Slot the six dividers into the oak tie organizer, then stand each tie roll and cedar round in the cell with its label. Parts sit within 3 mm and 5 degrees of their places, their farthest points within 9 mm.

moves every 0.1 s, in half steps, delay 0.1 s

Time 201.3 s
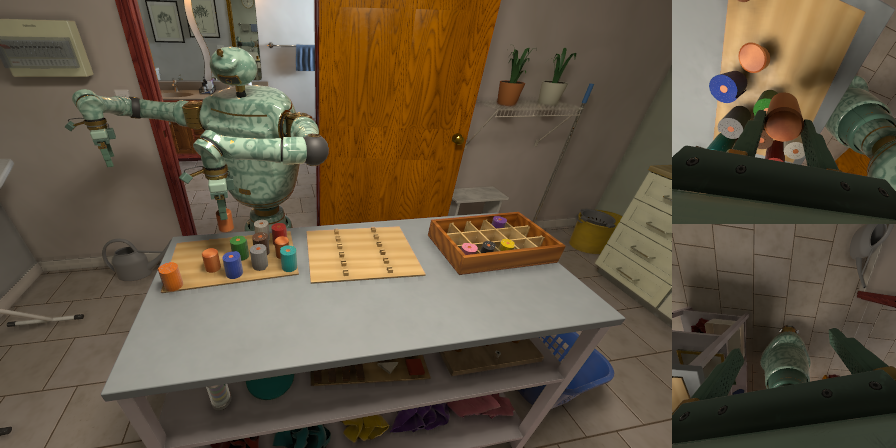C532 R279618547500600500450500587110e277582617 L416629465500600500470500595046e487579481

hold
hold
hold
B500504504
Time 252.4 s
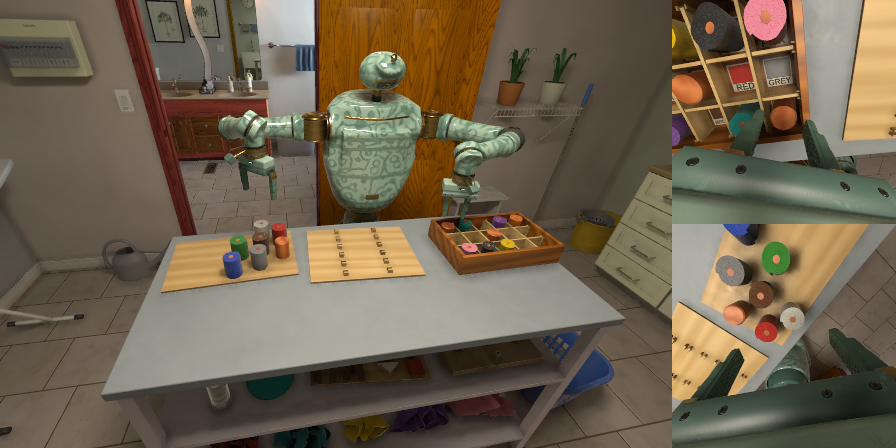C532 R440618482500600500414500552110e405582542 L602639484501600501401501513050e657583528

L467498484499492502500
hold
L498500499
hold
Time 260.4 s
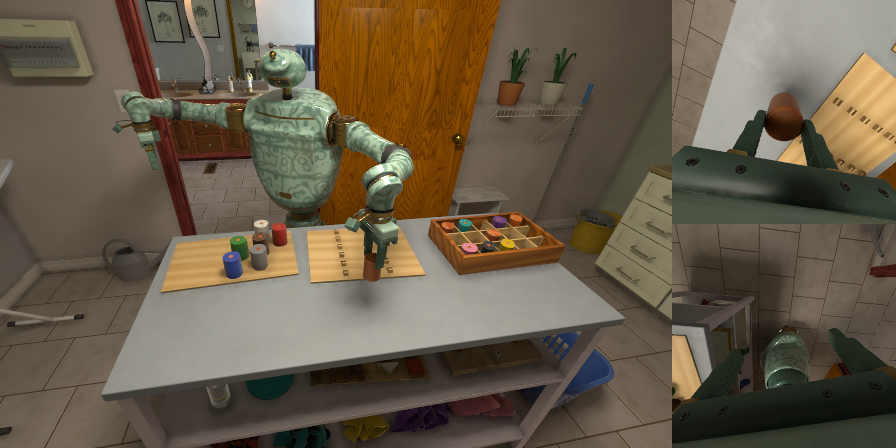C532 R324618543500600500452500588110e324582613 L527630411500600501457500590046e548585479

hold
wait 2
B499504504
B498512512
B497521521
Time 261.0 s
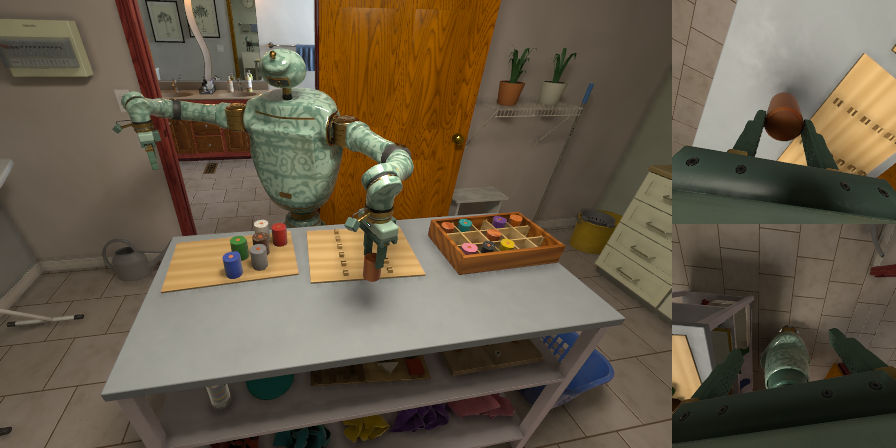C532 R325618541501600500451500587110e325582610 L529629411501600500456500590046e551585480

B495529529
B493536537
B492542543
B491547548
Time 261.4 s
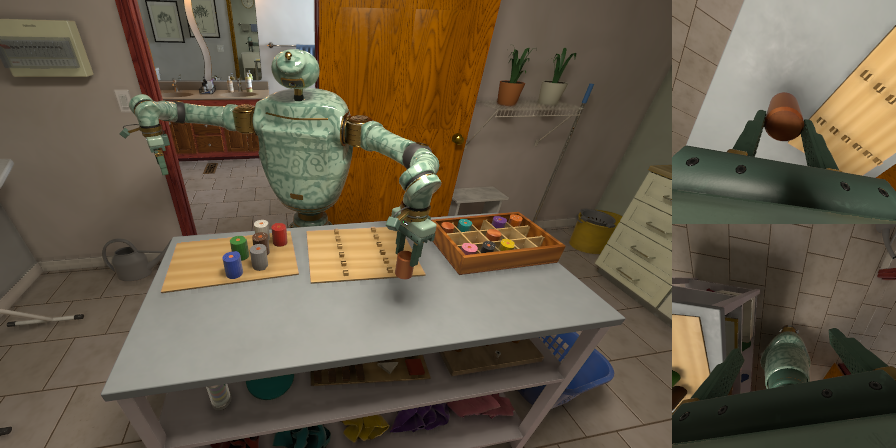C532 R344618526500600500443500582110e339582593 L559630416501600501447500585046e577585487

B490552553
B489555556
B489555557
B489555557
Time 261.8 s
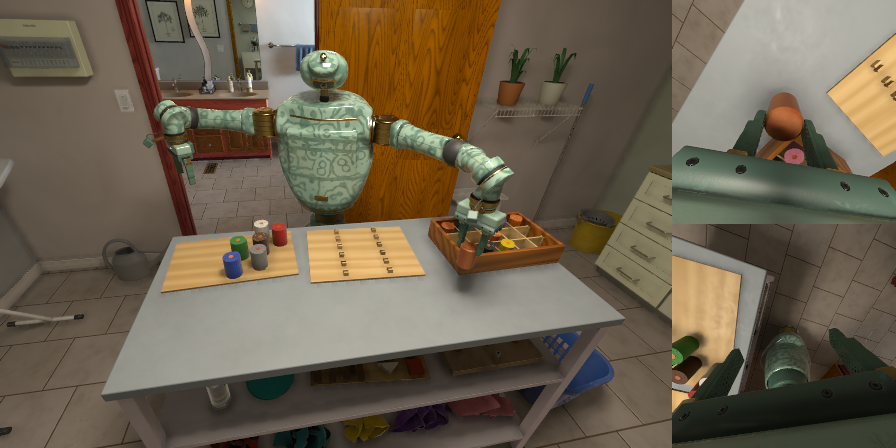C532 R378618505500600500431500572110e363582570 L608630430500600501435500576046e615585504

B490554556
B490551552
B491546548
B492541542
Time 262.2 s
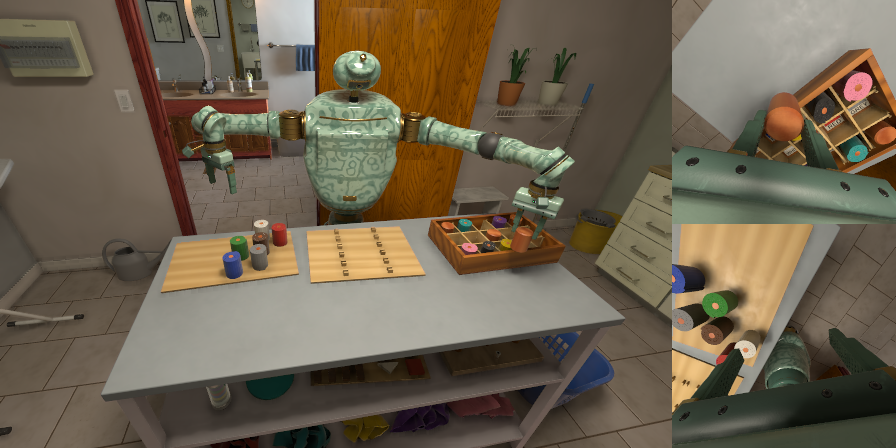C532 R416618489500600500420500560110e389582551 L655630452500600501423500564046e648585525

B494534535
B495527527
B497519519
B499510510
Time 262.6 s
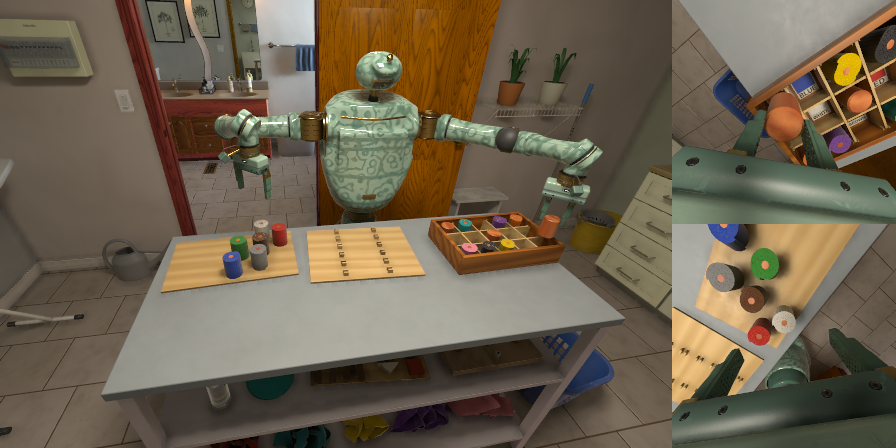C532 R439618483500600500415500552110e404582543 L681630469500600501418500557046e665585539

hold
hold
hold
hold
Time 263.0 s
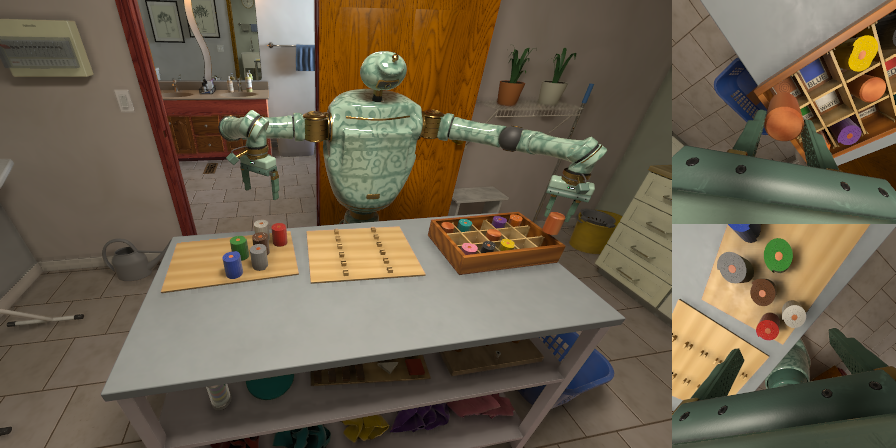C532 R441618482500600500414500551110e405582542 L683630471500600501417500556046e666585540

hold
hold
hold
L496514501
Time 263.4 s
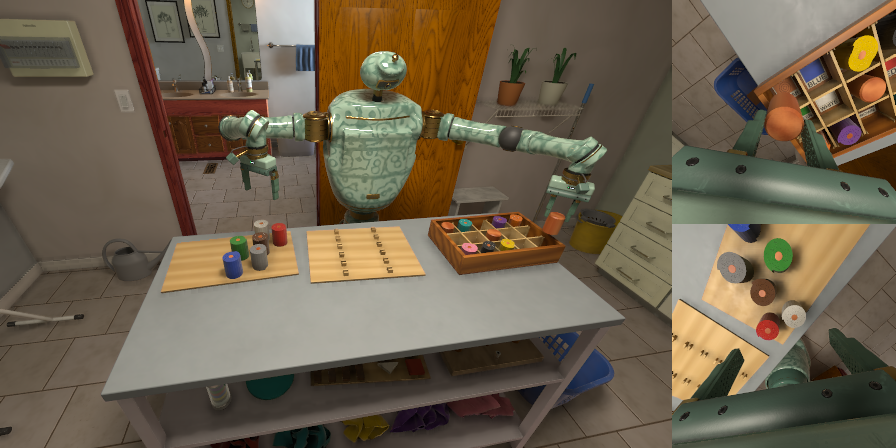C532 R442618482500600500414500551110e405582542 L683630471500600501417500556046e666585540

L493530502
L493546502
L495556503
L497560501
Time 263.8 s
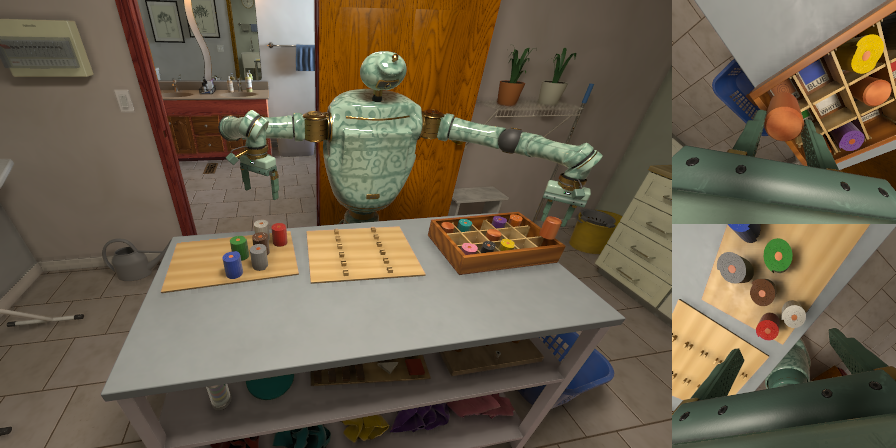C532 R442618482500600500414500551110e405582542 L682637471500600501417500556046e667589541

L500560500
L500554500
L499546502
L499534502
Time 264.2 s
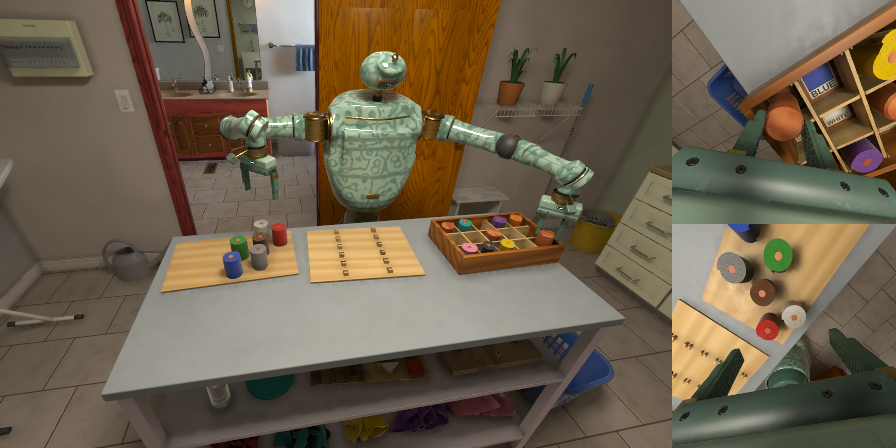C532 R442618482500600500414500551110e405582542 L682650471500600501417500556046e666594541

L499526502
L500512500
hold
hold
